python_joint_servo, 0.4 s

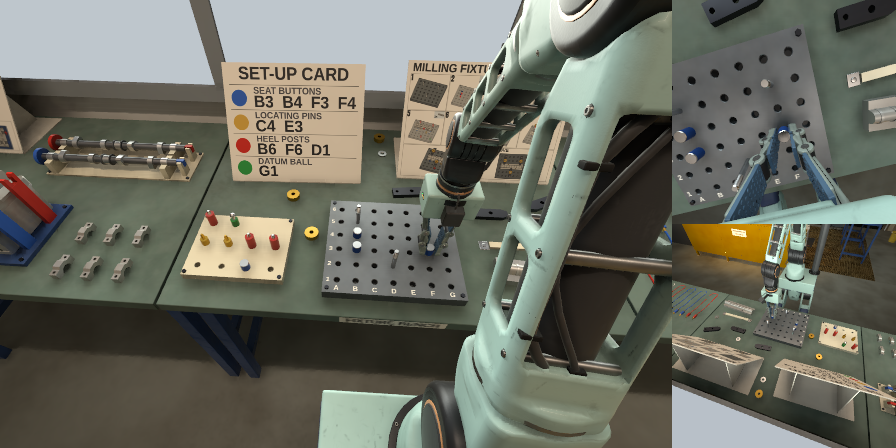R joints 0 19 -7 125 3 36 -9, 410 -43 58, 0 0 -100, -1 -100 0, 18. Torso joints 294. Base. Camera -4 139 625, 63 4 -77, 6 -100 0
arm.servo_j([-0.001, 0.326, -0.125, 2.184, 0.060, 0.633, -0.151])
arm.gripper.move(0.018)
torso.move(0.294)
base.move(0.000, 0.000, 0.000)

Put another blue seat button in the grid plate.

arm.servo_j([0.003, 0.346, -0.122, 2.188, 0.065, 0.610, -0.156])
arm.gripper.move(0.009)
